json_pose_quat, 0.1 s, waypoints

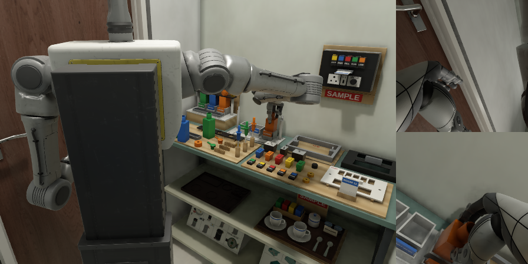R 630 -636 110, 1 2 -100, 74 -67 0, 41, tips 14 22 134, 27 79 135, 8 80 135, -11 46 60. L 205 317 441, -28 33 90, 0 -94 35, 104, tips 9 10 133, 25 -112 135, 6 -113 135, -11 -113 131. Base. Camera -701 -161 612, 92 -5 -39, -6 -100 0
{"right": {"position": [0.630, -0.636, 0.110], "rotation": [0.005, -0.915, -0.403, -0.008], "gripper": 0.041, "thumb": [0.014, 0.022, 0.134], "index": [0.027, 0.079, 0.135], "middle": [0.008, 0.080, 0.135], "ring": [-0.011, 0.046, 0.060]}, "left": {"position": [0.205, 0.317, 0.441], "rotation": [0.027, 0.141, -0.175, -0.974], "gripper": 0.104, "thumb": [0.009, 0.010, 0.133], "index": [0.025, -0.112, 0.135], "middle": [0.006, -0.113, 0.135], "ring": [-0.011, -0.113, 0.131]}, "base": [0.000, 0.000, 0.000]}

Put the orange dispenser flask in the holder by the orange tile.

{"right": {"position": [0.630, -0.635, 0.108], "rotation": [0.005, -0.915, -0.404, -0.007], "gripper": 0.026, "thumb": [0.015, 0.037, 0.129], "index": [0.026, 0.071, 0.134], "middle": [0.007, 0.071, 0.133], "ring": [-0.011, 0.045, 0.062]}, "left": {"position": [0.204, 0.317, 0.440]}}
